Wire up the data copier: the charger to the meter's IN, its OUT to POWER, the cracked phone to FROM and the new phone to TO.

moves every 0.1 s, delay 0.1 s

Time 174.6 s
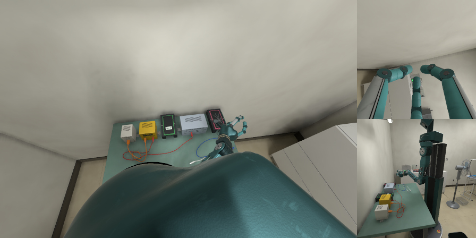C558 R591642336579495561543434439022t500481652i516510652m483510652e505648246 E462557

R488514497521511519500
R487515496521510520500
R486517495522510520500
R486518496522509520500
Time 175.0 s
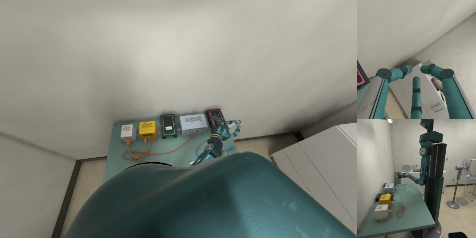C558 R586649334588503547546470416022t500481652i516510652m483510652e500648242 E462557

R486519496521508520500
R488518495521508520500
R490516493522508518500
R493511491523509516500
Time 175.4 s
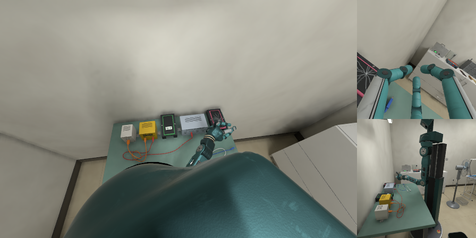C558 R581657332591517539538510408022t500481652i516510652m483510652e497648239 E462557

R496507489524510514500
R495508491524509514500
R491513496522506516500
R487520502519502519500
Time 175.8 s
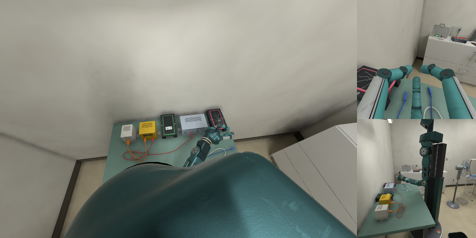C558 R578661328591525534520547414022t500481652i516510652m483510652e496648237 E462557

R483529505517500522500
R483532505518500523500
R486529504519502522500
R489524502520504521500
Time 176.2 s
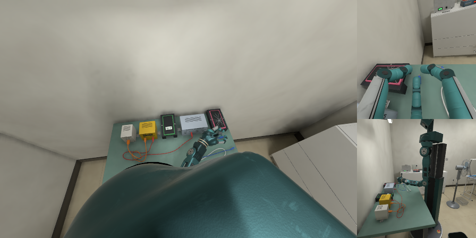C558 R571673330580542542500571430022t500481652i516510652m483510652e496648236 E462557

R491520501522505521500
R493518499521506519500
R495515499519506517500
R496511500515505513500
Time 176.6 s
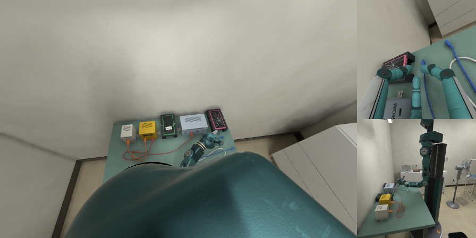C558 R567682330570550551472585455022t500481652i516510652m483510652e496648236 E462557

R498507500510503509500
R499504500505502505500
hold
hold
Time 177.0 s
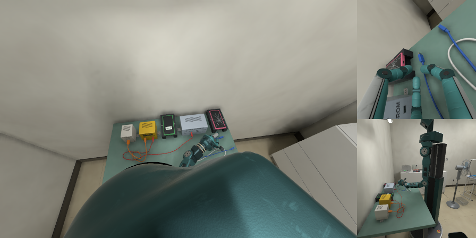C558 R566685330566552554460586467022t500481652i516510652m483510652e496648236 E462557

hold
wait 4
R503501501
R506502502
R511504504
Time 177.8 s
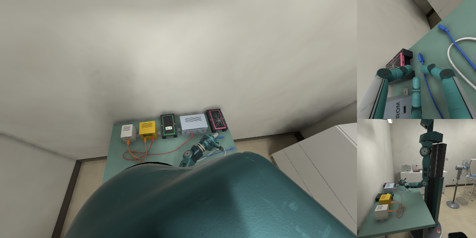C558 R567685331566552554460586467022t500481652i516510652m483510652e497648237 E462557

R515505507
R518507508500501500500
R519508507
R515509505
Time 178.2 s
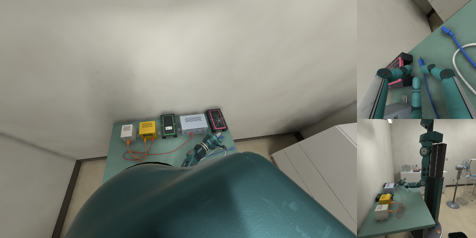C558 R574687333567551554460586468022t500481652i516510652m483510652e500648243 E462557

R510509504
R506508502
R503507501
R502505501
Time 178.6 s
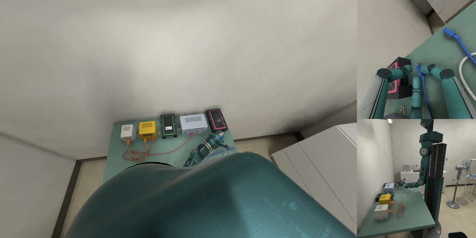C558 R578691335567551554460586468022t500481652i516510652m483510652e502648247 E462557

R501503500
hold
R500502500
R500502500t500502500i498499500m502499500
Rt500505500i496498500m503498500
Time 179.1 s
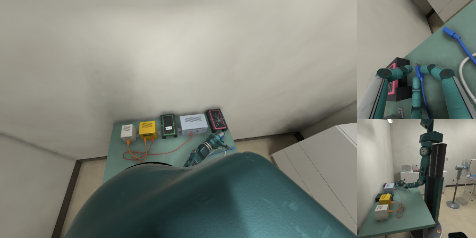C558 R578692335567551554460586468021t500481652i516509652m484509652e502648248 E462557

hold
Rt500505500i496498500m503498500
Rt500505500i496498500m503498500
Ri496498500m503498500
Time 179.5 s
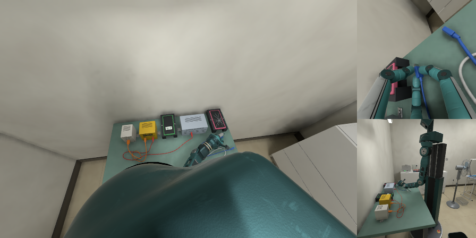C558 R578692335567551554460586468011t500487652i512507653m487507652e502648248 E462557

Rt500505500i501500500m499501500
Rt500505500
Rt500501499i496498498m503499499
R500501500t500503497i491495496m508496496
Rt500504497i491495496
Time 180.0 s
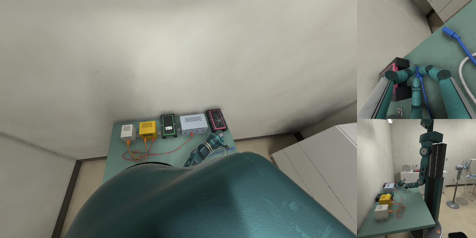C558 R578692335567551554460586468008t500490652i511506652m488507652e502648248 E462557

Rt500506497i492495496m508495496
Rt500506497i491495495m508495496
Rt500507497i490494495m509494496
Rt500507496i489493494m510494495
Ri489493494m510494495
Ri489493494m510493495
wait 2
R500499500t500510495i484489490m515490490
R500496500t500511494i483489488m516489489
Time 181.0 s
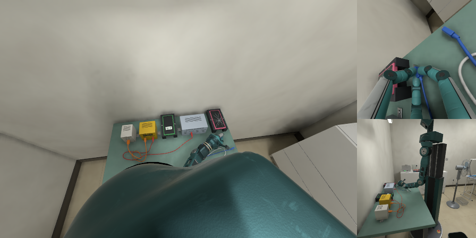C558 R578692335567551554460586468005t500491651i510506652m489506652e502648248 E462557

R499490500500500499500t500512494i482488488m517489488
R497483498499501498500i481487487m518488488
R492476495497501495500t500512493i480487486m518488487
R487471491494500491500i479486485m519487487
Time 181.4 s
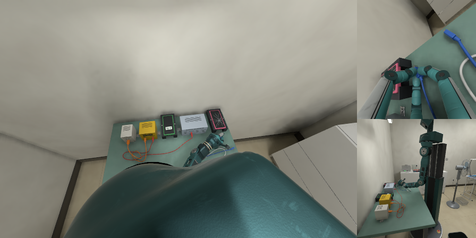C558 R577687334568551552461586467004t500493651i510506652m490506652e500648244 E462557

R483470487489498489500t500513492i478486484m520487485
R481470485486495490500t500514492i477485483m521486485
R486473483485493491500i476484482m522486484
R492478484485491493500t500515491i475484481m523485483
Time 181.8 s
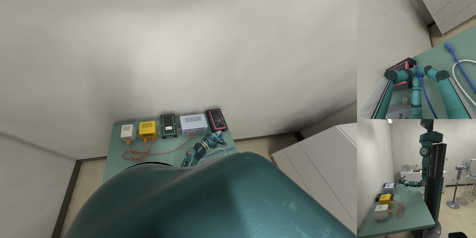C558 R570675329573549548475584452003t500493651i510506652m490506651e495648233 E462557

R495486489486489495500i475483480m524485482
R494493495488487496500t500516490i474483479m525484481
R489499502489483496500t500517490i473482478m525483480
R484502507489479496500t500517489i472482477m526483479
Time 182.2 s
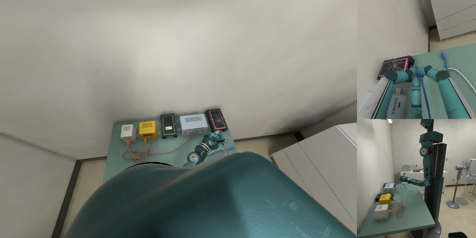C558 R568670325569553550491574434003t500493651i510506652m490506651e490647229 E462557

R484502508489477493500t500518488i471481475m527483477
R486499506491476490500i470481474m528482476
R488501502491476488500t500519488i470480473m529482476
R490504499491476486500i469480472m529481475
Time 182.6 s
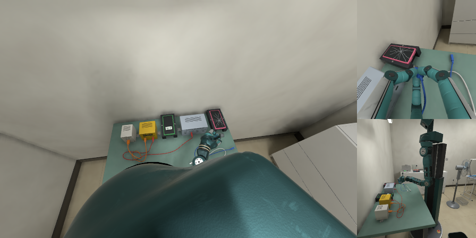C558 R561670328556554563523563426002t500494650i510506652m490506651e488647230 E462557

R490508498492476484500t500520487i468479471m530481474
R490510499494477482500i468479470m530481473
R490512499495478481500i468479470m530481473
R491513500497479480500i468479470m530481473
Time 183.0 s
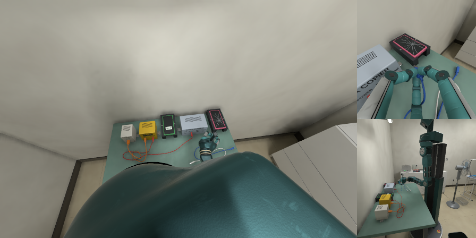C558 R557674327546548575560545434002t500494650i509505652m490506651e489648233 E462557

R491515502499481479500i468479470m530481473
R491516504501482477500i468479470m530481473
R490516506503483476500i468479470m530481473
R490516508504484476500i468479469m530481473
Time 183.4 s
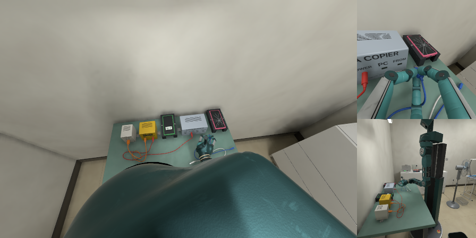C558 R553679329538534586586520454002t500494650i509505652m490506651e493648237 E462557

R489515508504487478500t500519487i468479469m530481473
R490513508504490480500i468479470m530481473
R492509506504493486500i468479470m530481473
R495506503502495491500t500519488i468479470m530480473
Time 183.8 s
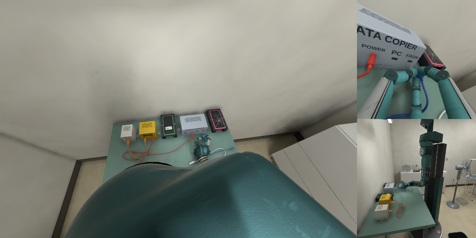C558 R548685332530518594595495470002t500494650i509505652m490506651e497648239 E462557

R498503501i468479470m530480473
Ri468479469m530480473
R500500500500500500500t500522484i468481472m531482474
hold
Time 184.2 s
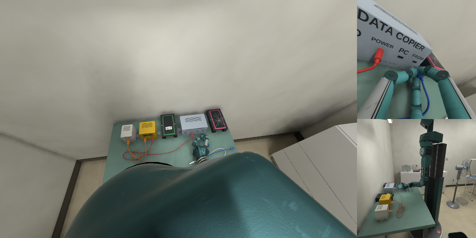C558 R547686333528515595596490473002t500494650i509505652m490506651e498648240 E462557

hold
hold
hold
R500499502501500500500
R499499503502499500500
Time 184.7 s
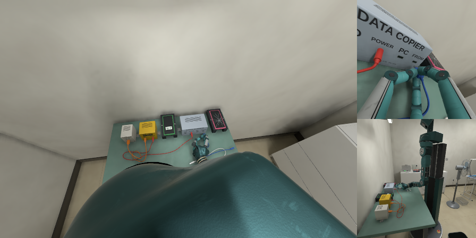C558 R547686333528515595596490473002t500494650i509505652m490506651e498648240 E462557

R499499505502498500500
R499499506502498500500
R499499506
R499500506
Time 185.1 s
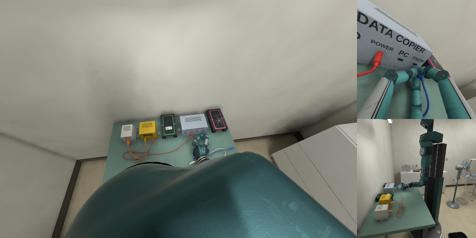C558 R547685335526512596596491475002t500494650i509505652m490506651e500648241 E462557

R500500504
R500500502
R500500502
R500500503
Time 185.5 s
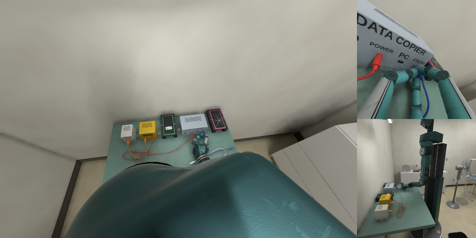C558 R546686336526512596596491475002t500495649i509505652m490506651e500648242 E462557

R500500506
R499499508
R499499511
R499500514
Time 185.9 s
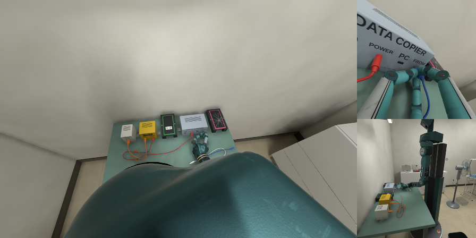C557 R546685338526512596596491475001t500495649i510505652m491505651e500648243 E462557

R500500515
R500500516
hold
hold
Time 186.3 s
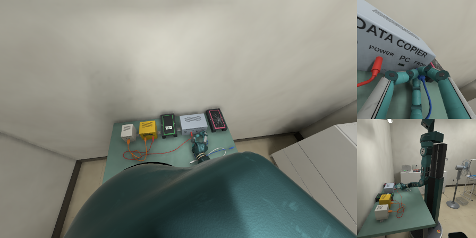C557 R545685340526512596596491474000t500498647i509505651m491505650e501648244 E462557

Rt500517489
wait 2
R502500510t500512493i473484480m525486482
R501500507t500507496i479488486m519489488
R501501504t500504498i483490490m515491491
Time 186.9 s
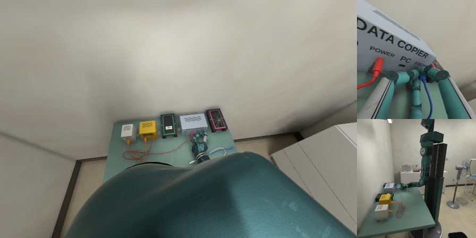C557 R545685340526512596596491474000t500498648i509505652m490506651e500648243 E462557

R500501501t500502499i486492492m512493493
R500501501t500501500i488493494m510494495
Rt500501500i490494494m508495496
R500501502500500500500t500500501i491495495m507496496
